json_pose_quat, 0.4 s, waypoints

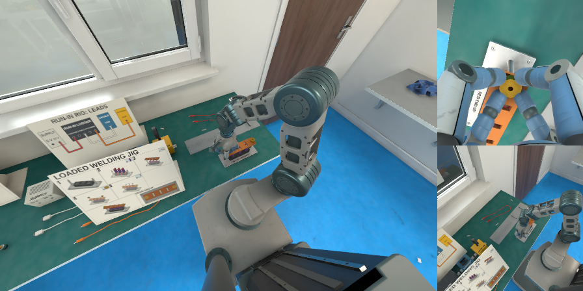R 350 -49 99, 0 0 -100, 94 -34 0, 22, tips 0 -20 156, 21 0 156, 0 21 156, -20 0 156. Base. Head -23 57. Camera 4 136 767, 50 -21 -84, -39 -92 0
{"arm": {"position": [0.350, -0.049, 0.099], "rotation": [0.001, 0.818, 0.575, -0.003], "gripper": 0.022, "thumb": [0.000, -0.020, 0.156], "index": [0.021, 0.000, 0.156], "middle": [0.000, 0.021, 0.156], "ring": [-0.020, 0.000, 0.156]}, "base": [0.000, 0.000, 0.000], "head": [-0.399, 1.000]}

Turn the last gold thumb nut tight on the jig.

{"arm": {"position": [0.351, -0.049, 0.100], "rotation": [0.001, 0.992, 0.128, 0.001], "gripper": 0.007, "thumb": [0.000, -0.013, 0.154], "index": [0.009, 0.000, 0.151], "middle": [0.000, 0.008, 0.150], "ring": [-0.007, 0.000, 0.150]}, "head": [-0.398, 0.999]}
